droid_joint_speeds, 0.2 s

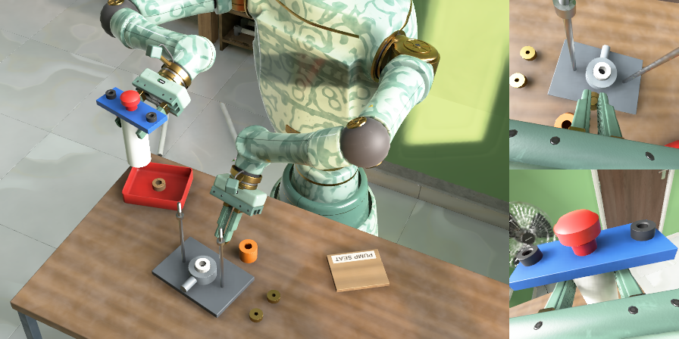R joints 94 31 -77 121 55 -109 -66, 585 -82 354, 95 6 -31, 6 -100 -1, 48. L joints 109 21 -124 115 -153 81 91, 512 96 99, 56 5 -83, 9 -100 0, 11. Torso joints 303. Base. Camera 1299 878 1394, -53 -47 -70, -67 74 1

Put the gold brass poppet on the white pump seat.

[-0.01, 0.00, 0.00, 0.00, -0.01, 0.01, 0.00, 0.64, -0.08, -0.09, 0.02, -0.57, 0.29, -0.44, -0.31, 0.93, 0.003, 0.000, 0.000, 0.00]
